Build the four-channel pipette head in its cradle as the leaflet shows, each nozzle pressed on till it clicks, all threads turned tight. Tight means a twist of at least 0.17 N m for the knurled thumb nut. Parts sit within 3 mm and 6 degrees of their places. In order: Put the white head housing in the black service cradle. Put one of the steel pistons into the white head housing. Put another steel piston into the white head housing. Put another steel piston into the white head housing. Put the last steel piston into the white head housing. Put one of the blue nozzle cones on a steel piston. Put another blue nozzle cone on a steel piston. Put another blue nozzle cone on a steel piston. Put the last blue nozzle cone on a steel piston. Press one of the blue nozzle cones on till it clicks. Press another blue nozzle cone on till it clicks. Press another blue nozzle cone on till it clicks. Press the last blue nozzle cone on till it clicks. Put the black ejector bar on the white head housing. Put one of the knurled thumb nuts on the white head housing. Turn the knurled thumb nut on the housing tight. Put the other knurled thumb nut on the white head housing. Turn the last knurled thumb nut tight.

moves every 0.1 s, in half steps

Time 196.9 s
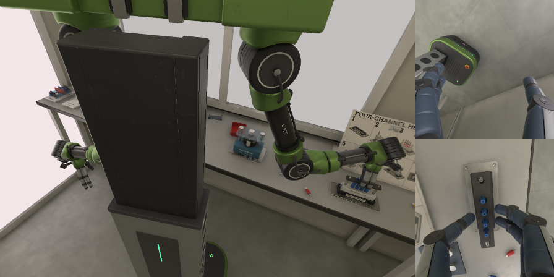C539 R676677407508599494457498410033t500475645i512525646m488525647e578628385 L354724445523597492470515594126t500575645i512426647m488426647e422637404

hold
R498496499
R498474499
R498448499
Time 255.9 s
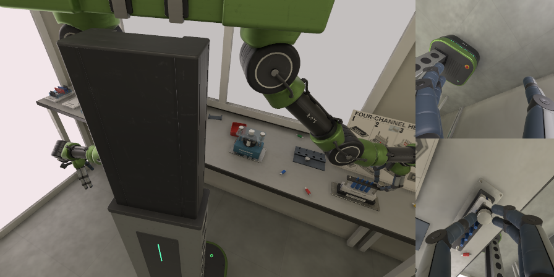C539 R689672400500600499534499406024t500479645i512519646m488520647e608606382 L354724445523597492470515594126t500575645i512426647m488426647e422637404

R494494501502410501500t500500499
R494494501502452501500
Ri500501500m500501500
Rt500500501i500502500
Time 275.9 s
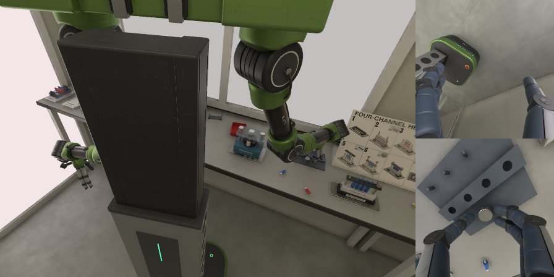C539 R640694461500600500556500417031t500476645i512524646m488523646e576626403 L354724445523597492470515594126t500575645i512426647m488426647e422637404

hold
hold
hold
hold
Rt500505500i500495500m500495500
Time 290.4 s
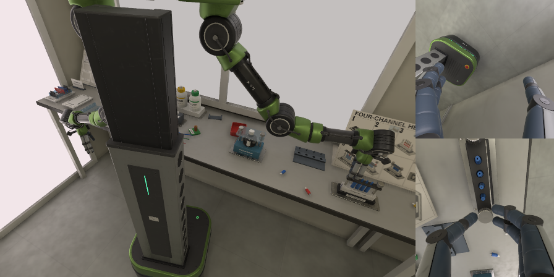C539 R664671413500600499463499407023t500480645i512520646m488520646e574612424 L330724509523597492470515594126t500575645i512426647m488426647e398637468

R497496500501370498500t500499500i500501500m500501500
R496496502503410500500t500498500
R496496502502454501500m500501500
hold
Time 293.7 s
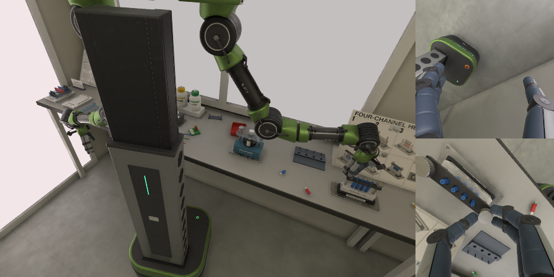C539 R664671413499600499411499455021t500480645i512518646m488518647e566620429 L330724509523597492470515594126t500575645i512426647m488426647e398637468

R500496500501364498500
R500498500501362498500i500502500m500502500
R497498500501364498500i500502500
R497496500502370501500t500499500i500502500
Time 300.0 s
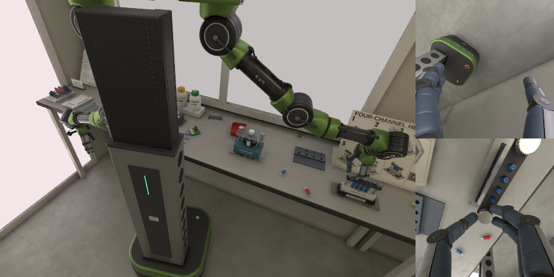C539 R664671413500600500511500401020t500480645i512517647m488518647e585599421 L331723509523597492470515594126t500575645i512426647m488426647e398637468

R497498500t500504500i500494500m500495500
R497498500501506498500t500499500i500497500m500499500
R497500500500512500500t500505498i500495498m500495498
R498500499500550500500t500511495i500491496m500491496
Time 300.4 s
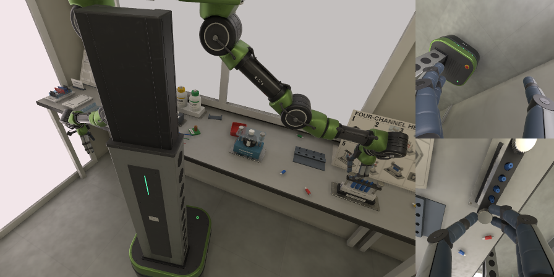C539 R664671413500600500505500400017t500481645i512515647m488516647e584601421 L331723509523597492470515594126t500575645i512426647m488426647e398637468

R498500499500590500500t500517493i500488494m500488495
R498498499498620499500t500515494i500489495
R497498500500630497500
R499498502501634498500
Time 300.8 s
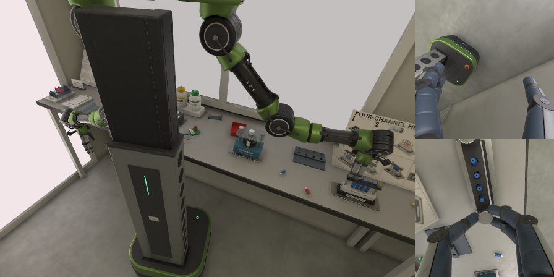C539 R664672412499600499440499420015t500482644i512514646m488515646e574613425 L330724509523597492470515594126t500575645i512426647m488426647e398637468

R500498500501634498500
R498498499500634500500
R498496499498626499500
R500496500500590497500
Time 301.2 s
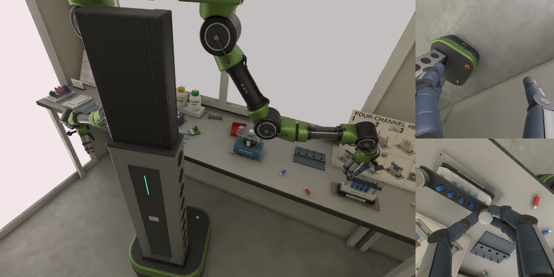C539 R664672412499600500401499486015t500482644i512514646m488515646e565621430 L330724509523597492470515594126t500575645i512426647m488426647e398637468

hold
hold
hold
hold
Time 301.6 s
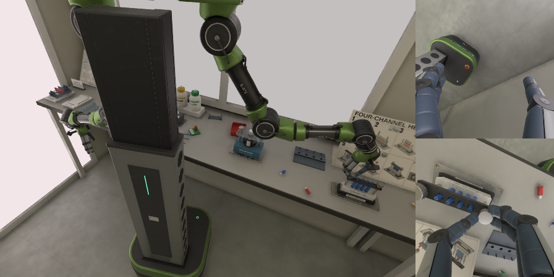C539 R665672412500600500400500498015t500482644i512514646m488515646e563622432 L330724509523597492470515594126t500575645i512426647m488426647e398637468

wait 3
R497496500
hold
hold
R497496500500498500500t500511496i500492497m500491497
R497494500500490500500t500504499i500497499m500497499
R497494500500452500500t500499500i500501500m500501500
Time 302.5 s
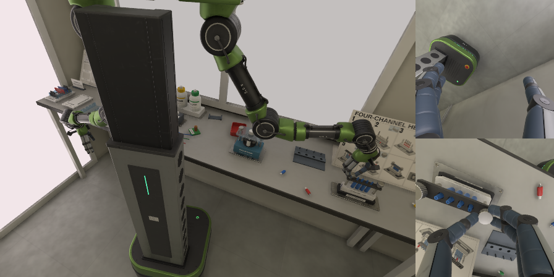C539 R665671413499600500400499496016t500482645i512514646m488516646e563622432 L331723509523597492470515594126t500575645i512426647m488426647e398637468

R497494500500408500500t500498500i500502500m500502500
R497496500500376500500t500497500i500503500m500503500
R497496500501366498500
R498498499501364498500
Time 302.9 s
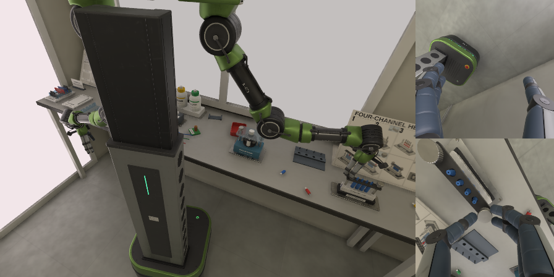C539 R664671413499600499422499438022t500479645i512518647m488518646e568618427 L330724509523597492470515594126t500575645i512426647m488426647e398637468

R500498500501364498500i500502500m500502500
R499498502503362500500t500501500i500503500m500502500
R497496500503370500500t500500501i500503500m500502500
R496496502503408500500
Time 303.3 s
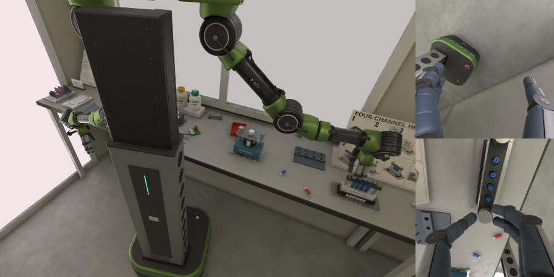C539 R664671413500600499492499400024t500479645i512520647m488520646e581605422 L331724509523597492470515594126t500575645i512426647m488426647e398637468

Rt500499500
Rt500499500i500501500
hold
hold
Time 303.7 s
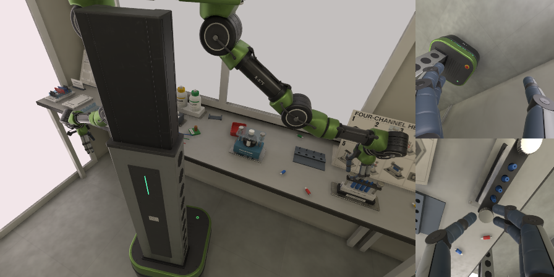C539 R664671413500600500512500401026t500478645i512521647m488521646e585601421 L330724509523597492470515594126t500575645i512426647m488426647e398637468

R498498499
hold
hold
R500500497
hold
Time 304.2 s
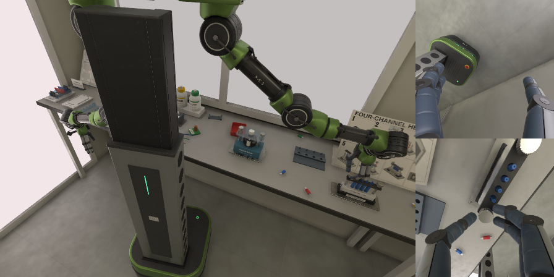C539 R664671413500600500512500401026t500478645i512521647m488521646e585600421 L331723509523597492470515594126t500575645i512426647m488426647e398637468

hold
hold
Rt500504500i500496500m500496500
R497498500500504500500t500505500i500495500
Rt500505500i500495500m500495500
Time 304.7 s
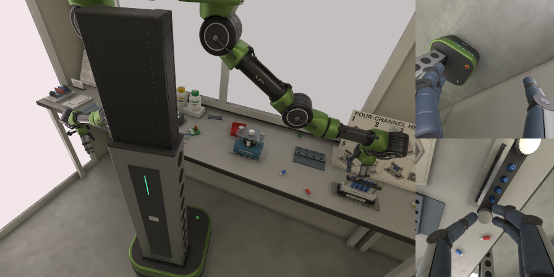C539 R664671413500600500511500401021t500480646i512519647m488519646e585600421 L331723509523597492470515594126t500575645i512426647m488426647e398637468

R497498500500506500500t500501500i500495500m500495500
R498498499500506500500t500499500i500495500m500495500
R498500499500514500500t500503499i500498499m500498499
R498500499500548500500t500511497i500495498m500495498
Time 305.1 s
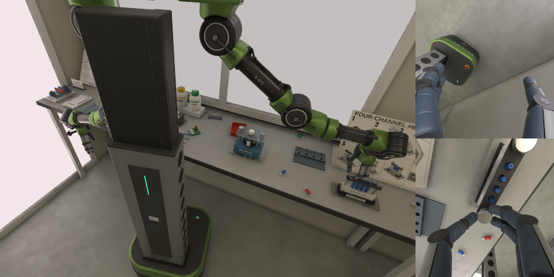C539 R664671413500600500507500400018t500480646i512515647m488516647e584601421 L330723509523597492470515594126t500575645i512426647m488426647e398637468

R500500500500590500500t500517493i500491496m500491496
R500498500500620500500t500518493i500490496m500489496
R500498500500632500500i500488495m500488495
R498498499498634499500t500515494
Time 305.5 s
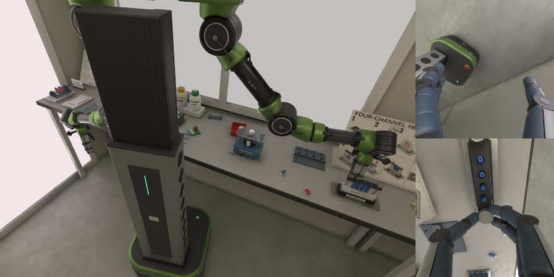C539 R665672412499600500448499415015t500484645i512515646m488516646e574613424 L330724509523597492470515594126t500575645i512426647m488426647e398637468

R498498499500634497500m500487495
R498498499500634497500
R498498499500628497500
R500496500500590497500
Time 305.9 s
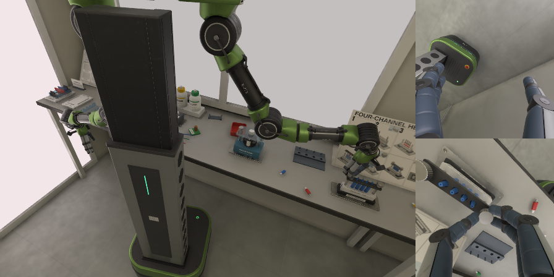C539 R664672412499600500402499478015t500483645i512515646m488516646e565621430 L330724509523597492470515594126t500575645i512426647m488426647e398637468

hold
hold
hold
hold
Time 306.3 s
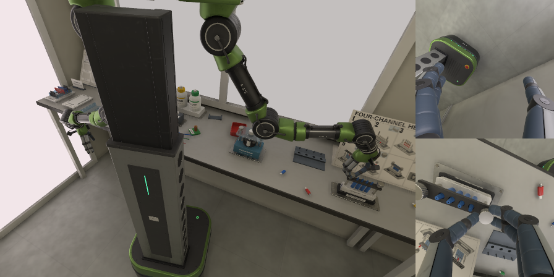C539 R665672412500600500400500498015t500483645i512515646m488516646e563622432 L331724509523597492470515594126t500575645i512426647m488426647e398637468

hold
hold
R497496500
R497496500500502500500
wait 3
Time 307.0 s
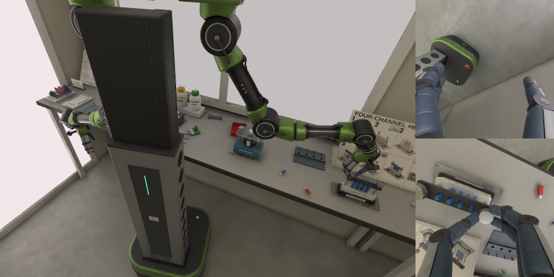C539 R665672412500600500400500499015t500483645i512515646m488516646e563622432 L331723509523597492470515594126t500575645i512426647m488426647e398637468

R496494499500496500500t500508497i500494498m500494498
R496494499500488500500t500501500i500499500m500499500
R496494499500450500500t500499500i500501500m500502500
R497496500500408500500t500498500i500503500m500503500
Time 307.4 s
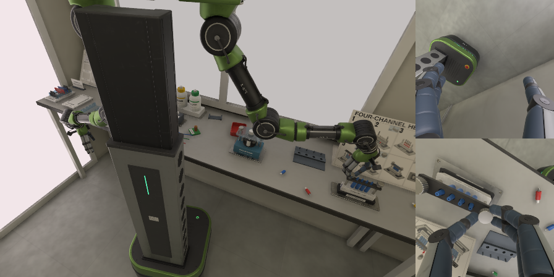C539 R664671412499600500402499482019t500481646i512516647m488517647e564622431 L331723509523597492470515594126t500575645i512426647m488426647e398637468

R497496500500376500500t500497500i500504500m500504500
R499496502501366498500t500498499i500503500m500503500
R497498500501364498500
R497498500503364500500
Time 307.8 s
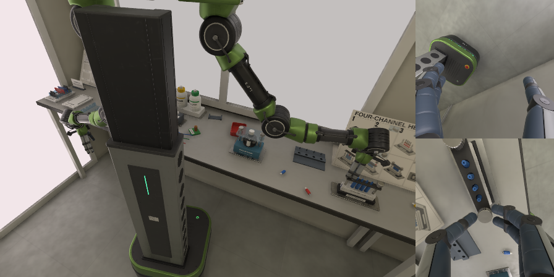C539 R664671413500600499444499417024t500479645i512519647m488520647e571616426 L330724509523597492470515594126t500575645i512426647m488426647e398637468

R497498500503362500500i500502500m500501500
R499496502503370500500t500499501
R499496502503410500500
R497496500502454501500
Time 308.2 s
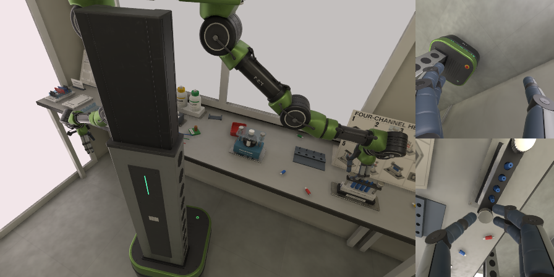C539 R664671413500600500509500400026t500478646i512521647m488521647e584602421 L331723509523597492470515594126t500575645i512426647m488426647e398637468

R496496499500486500500
hold
R497498500
Rt500505500i500496500m500496500
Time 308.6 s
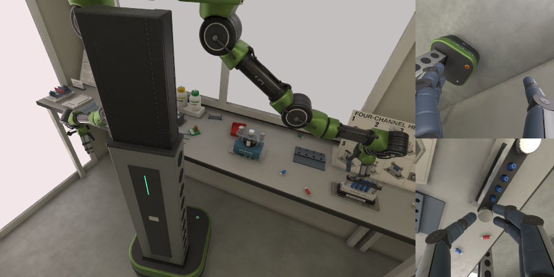C539 R664671413500600500513500401026t500478646i512521647m488521647e585600421 L330724509523597492470515594126t500575645i512426647m488426647e398637468

R500500500500502500500i500495500m500495500
R498500499500504500500t500506500i500495500m500495500
R498498499500506500500t500506500i500495500m500495500
R496498499500506500500t500503499i500498499m500498499
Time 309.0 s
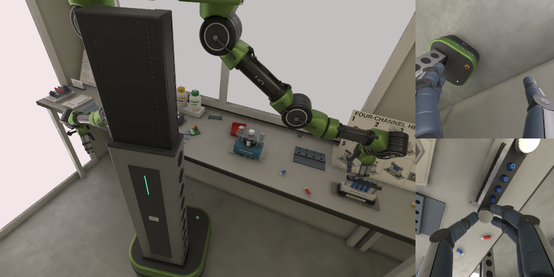C539 R664671413500600500510500401018t500482646i512517647m488517647e585600421 L330723509523597492470515594126t500575645i512426647m488426647e398637468

R497500500500506500500t500509496i500494497m500494497
R498500499500514500500t500514493i500489496m500489496
R498500499500550500500t500516493i500487496m500488496
R500498497498590499500m500488496
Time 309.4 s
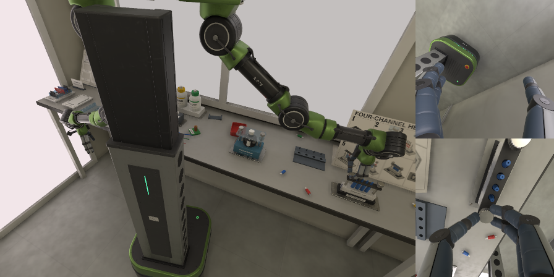C539 R664671413500600500493500400015t500484645i512516646m488516646e583603422 L331723509523597492470515594126t500575645i512426647m488426647e398637468

R498498499500620500500i500488496
R498498499501632498500
R499498502501634498500
R499498502500634497500
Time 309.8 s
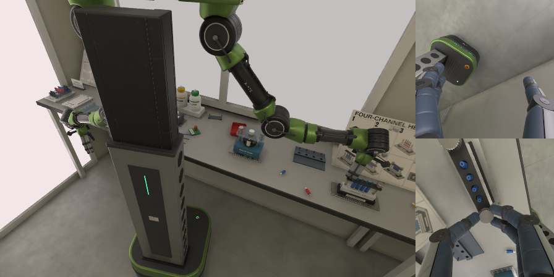C539 R664671412499600500425499434015t500484645i512516646m488516646e571616426 L330724509523597492470515594126t500575645i512426647m488426647e398637468

R499498502498634499500
R498498499500628497500
R500498500500590497500
R498498499500546497500
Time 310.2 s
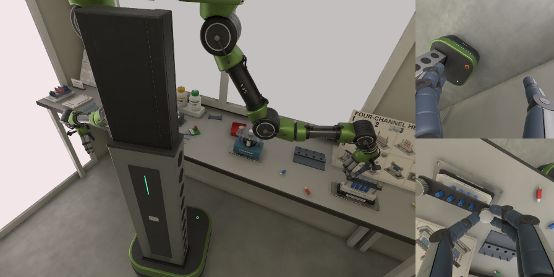C539 R665671412500600500400500495015t500484645i512516646m488516646e564622432 L331724509523597492470515594126t500575645i512426647m488426647e398637468

hold
hold
hold
R497496500500498500500t500511496i500491497m500491497
R497496500500488500500t500504499i500497499m500497499
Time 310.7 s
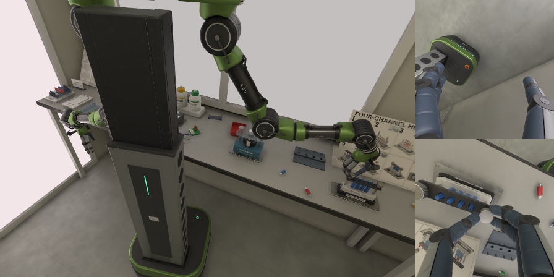C539 R664671412500600500400500498015t500484645i512516646m488516646e563622432 L330724509523597492470515594126t500575645i512426647m488426647e398637468

R497496500500450500500t500499500i500501500m500501500
R497498500500408500500t500498500i500502500m500502500
R497498500500378500500t500498499i500503500m500504500
R497498500501366498500t500498499i500504500
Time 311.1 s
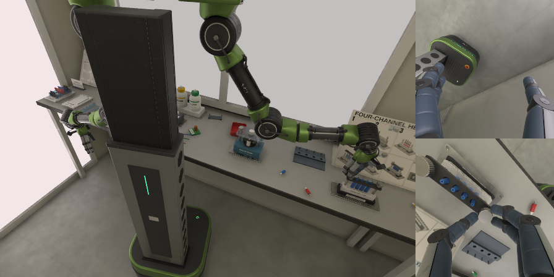C539 R664671413499600499411499455020t500480645i512518647m488518646e566620429 L330724509523597492470515594126t500575645i512426647m488426647e398637468

R497496500501364498500i500503500
R497496500501362498500t500499500
R500496500501364498500m500501500
R499496502502370501500t500499501m500501500
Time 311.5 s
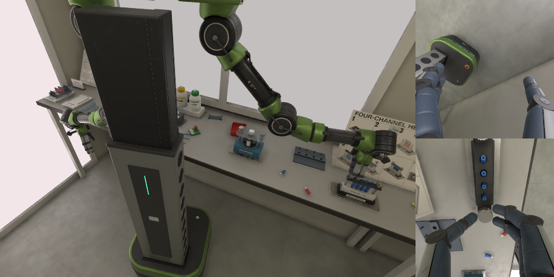C539 R664671413500600499472499404024t500479645i512521647m488520646e577609423 L330724509523597492470515594126t500575645i512426647m488426647e398637468

R499496502502410501500
R496496502502454501500t500499500m500501500
Rt500499500
hold
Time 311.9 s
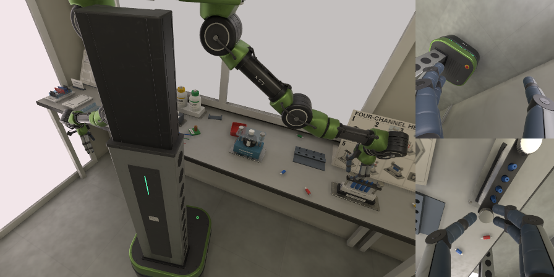C539 R664671413500600500512500401026t500478645i512521647m488521646e585600421 L331723509523597492470515594126t500575645i512426647m488426647e398637468

R498498499500500500500
R498498499
hold
Rt500504500i500496500m500496500
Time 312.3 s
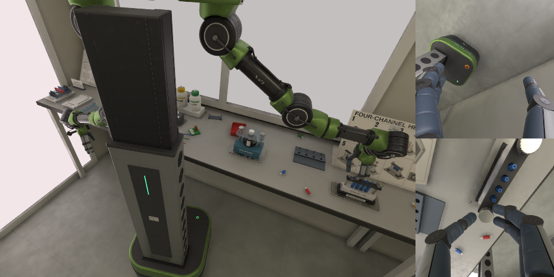C539 R664671413500600500512500401026t500478645i512521647m488521646e585600421 L330724509523597492470515594126t500575645i512426647m488426647e398637468

R498498499500502500500t500505500i500495500
R498498499500504500500i500495500m500496500
R498498499500506500500t500505500i500495500m500496500
R498500499500506500500t500499500i500499500m500495500
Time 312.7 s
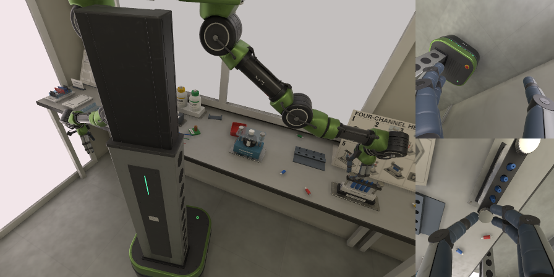C539 R664671413500600500510500401019t500482646i512517647m488518647e585600421 L331724509523597492470515594126t500575645i512426647m488426647e398637468

R498500499500506500500t500501500i500499500m500499500
R497500500500512500500t500507497i500494498m500496498
R498500499498548499500t500514495i500490496m500493497
R498500499498590499500t500512495
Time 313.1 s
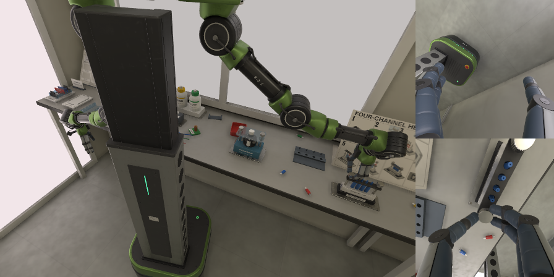C539 R664671413499600500500500400016t500483645i512516647m488516646e583602422 L330723509523597492470515594126t500575645i512426647m488426647e398637468

R498498499498622499500t500512495m500492497
R498498499501632498500t500513495i500490496m500491497
R500498500501634498500t500514494i500488495m500490496
R500498500501634498500t500515494i500487495m500489496
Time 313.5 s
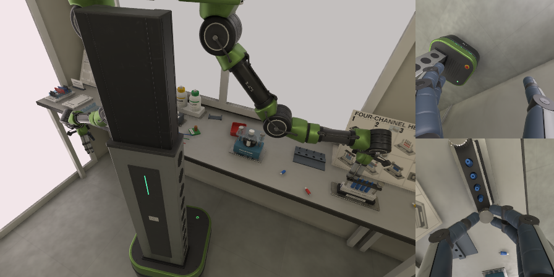C539 R664671412499600499432499427015t500483645i512516646m488516646e571616426 L330724509523597492470515594126t500575645i512426647m488426647e398637468

R498498499500636497500
R498498499500628497500
R500498500500590497500
R500498500500546497500
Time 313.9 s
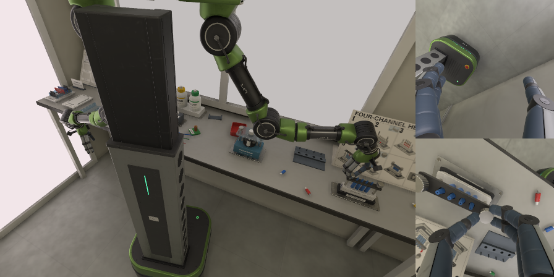C539 R664671412499600501400499492015t500484644i512516646m488516646e564622431 L331724509523597492470515594126t500575645i512426647m488426647e398637468

hold
hold
hold
R498496499500498500500t500511496i500491497m500492497
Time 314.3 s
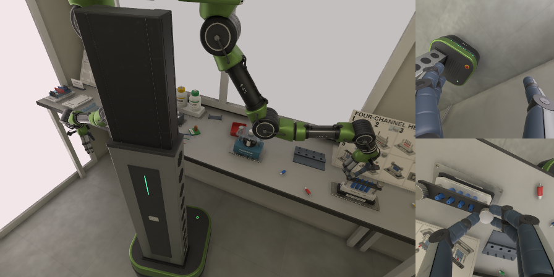C539 R665671412500600500400500498015t500484644i512516646m488516646e563622432 L330724509523597492470515594126t500575645i512426647m488426647e398637468

R497496500500490500500t500504499i500497499m500497499
R497496500500452500500t500499500i500501500m500501500
R497496500500408500500t500498500i500502500m500502500
R497498500500376500500t500497500i500503500m500504500
